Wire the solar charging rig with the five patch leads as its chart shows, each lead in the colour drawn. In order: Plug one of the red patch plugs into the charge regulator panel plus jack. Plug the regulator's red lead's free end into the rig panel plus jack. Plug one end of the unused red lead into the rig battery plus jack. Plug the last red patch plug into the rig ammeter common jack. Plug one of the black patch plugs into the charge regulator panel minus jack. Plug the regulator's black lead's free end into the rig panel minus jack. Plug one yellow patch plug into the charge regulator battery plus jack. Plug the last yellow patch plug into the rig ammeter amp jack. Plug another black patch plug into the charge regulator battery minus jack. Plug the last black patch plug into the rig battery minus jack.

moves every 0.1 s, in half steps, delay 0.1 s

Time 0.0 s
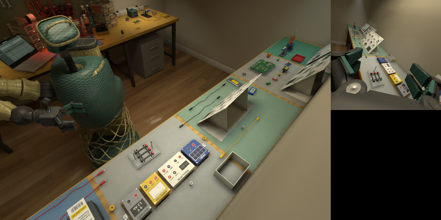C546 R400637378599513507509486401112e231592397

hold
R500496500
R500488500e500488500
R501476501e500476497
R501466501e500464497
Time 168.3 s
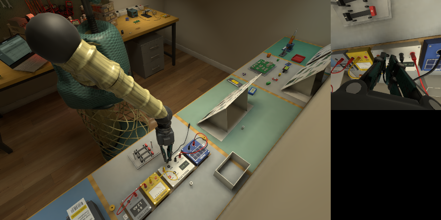C546 R497695357506591460598503521011e431542356

R501504501
hold
hold
hold
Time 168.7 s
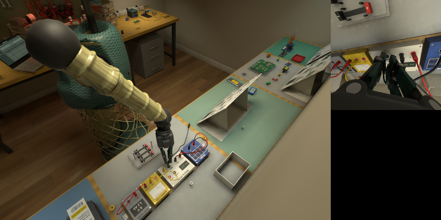C546 R497697356508591460598500519011e431544354

hold
hold
R500502500500500494500
R501506501502500487500
R501510501503500483500
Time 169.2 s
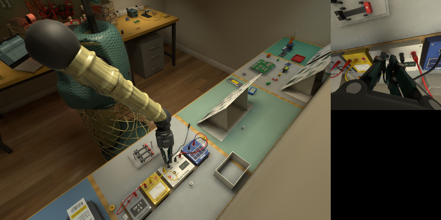C546 R497697356509591460598499519011e430545353

R501512501503500480500e472518477
R501512501e495506494
R500512503e513498505
R501510504500500500500e514500503
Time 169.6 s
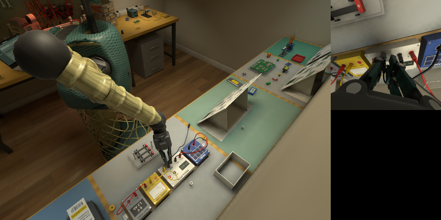C546 R497700356520591462597487519011e425548349

R501508501e509504497
Re502504496
hold
hold
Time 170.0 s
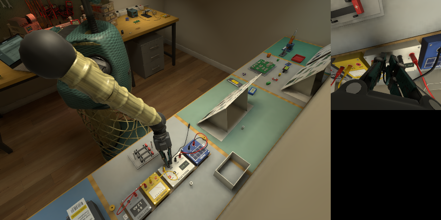C546 R497702356520591462597487519011e427548349

hold
R500508500
R501516501
R501524501
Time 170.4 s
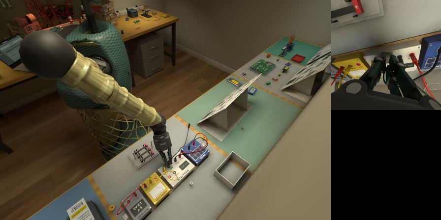C546 R497702356520590462597487519011e428549349

R501528501
R501526499
R501522499
R501518499
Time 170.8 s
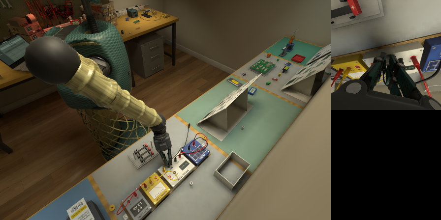C546 R497704356520589460597487519011e430552347

R501512499
R501504499
R501498499
R503496500
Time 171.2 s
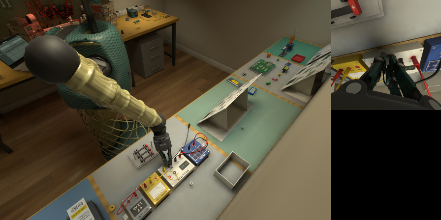C546 R497704356520590461597487519011e429551348

hold
hold
R503498500500498497513
hold
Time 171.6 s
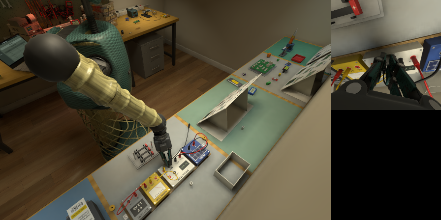C546 R497704356519591462597487519011e429550349

hold
hold
R497488508503500500500e500482514
R494470520507500499500e502450542
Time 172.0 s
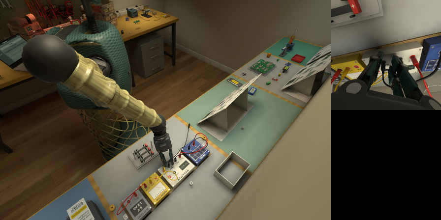C546 R498704356521591463597486520024e428551348

R498452530514498495500e499424569
R503444538524496491500e499410592
R513446540532496487504e506414602
R520458536533494485500e521430598
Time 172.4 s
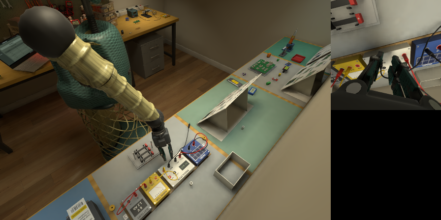C546 R497695362524593473596480519024e428536361

R526470530534494484507e541448590
R529480528534494484500
R530484529533494485506
R530490532533494485500
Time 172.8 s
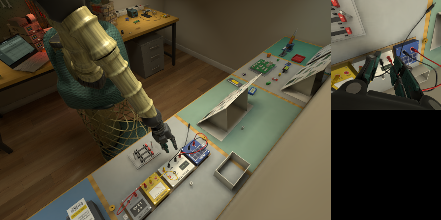C546 R502688369535594498592465517035e434524380

R530496535534496487508
R526502539537498490500
R524506549537502495506
R524512557535504500500e534526484
